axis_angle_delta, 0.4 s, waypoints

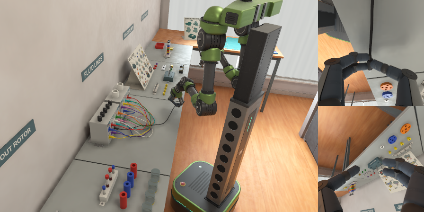R 398 -339 1088, 47 6 -88, 17 97 16, 47, tips 0 -33 130, 12 32 131, -12 31 130. L 363 58 893, 3 -12 -99, 97 23 0, 2, tips 0 7 125, 12 -12 130, -12 -12 130. Base. Camera -547 1418 1895, 52 -67 -53, -76 -65 7

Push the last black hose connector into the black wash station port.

right position: 0.0 0.0 0.0; gripper: 4.7; thumb: 0.0 -0.1 0.0; index: 0.0 0.0 0.0; middle: 0.0 0.0 0.0
left position: 7.0 5.9 4.7; rotation: -0.02 0.08 1.00 32.5; gripper: 0.0; thumb: 0.0 -1.8 -1.3; index: 0.0 1.8 -1.1; middle: 0.0 1.9 -1.1
base: 0.0 0.0 0.0
